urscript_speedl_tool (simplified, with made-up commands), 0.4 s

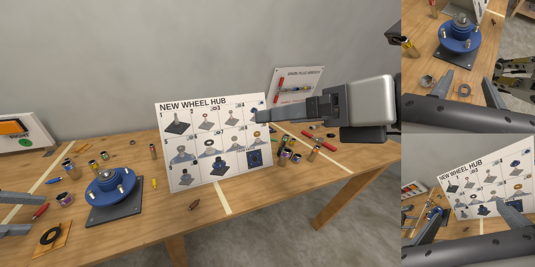R 153 109 227, -54 48 69, 84 25 48, 110. L -372 306 152, 64 70 32, 45 0 -89, 58. Base. Camera 1273, 0 54 84, 100 0 0

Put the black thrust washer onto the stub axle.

right: speedl(in_tool([0.000, 0.000, 0.000, 0.00, 0.00, 0.00]), a=5)
right: rq_move(0)
left: speedl(in_tool([-0.047, 0.015, -0.025, 0.00, -0.02, 0.00]), a=5)
left: rq_move(122)
set_base([0.000, 0.000, 0.000])
